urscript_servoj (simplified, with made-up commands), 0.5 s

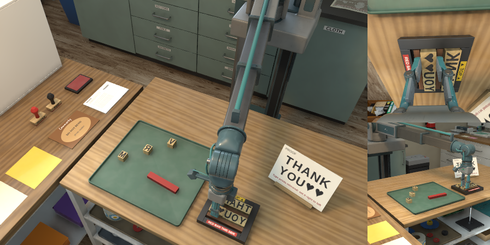R joints -11 87 242 240 0 -86 100, 974 177 41, 0 0 -100, -100 -1 0, 29. Torso joints 696. Camera 1484 329 997, -60 -32 -73, -47 88 0
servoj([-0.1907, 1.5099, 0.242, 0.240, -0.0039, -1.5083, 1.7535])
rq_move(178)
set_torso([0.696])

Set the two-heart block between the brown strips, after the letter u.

servoj([-0.1903, 1.5067, 0.242, 0.240, -0.0032, -1.5045, 1.7619])
rq_move(138)
